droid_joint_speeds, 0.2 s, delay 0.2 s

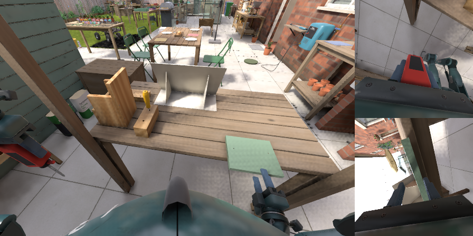R joints 36 65 -119 121 -62 -98 -133, 313 -324 27, 97 -21 -14, -11 13 -98, 50. L joints 114 97 -101 127 -83 102 -148, 296 400 229, -1 -1 -100, 1 -100 1, 42. Torso joints 388. Base. Head 0 44. Camera 112 0 540, 72 0 -70, 0 -100 0

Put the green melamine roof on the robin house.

[-0.11, -0.08, 0.06, -0.17, -0.11, -0.07, -0.07, 0.55, 0.01, 0.00, 0.01, 0.00, 0.01, 0.01, 0.00, 0.71, -0.004, 0.000, 0.000, 0.00, 0.00, 0.00]
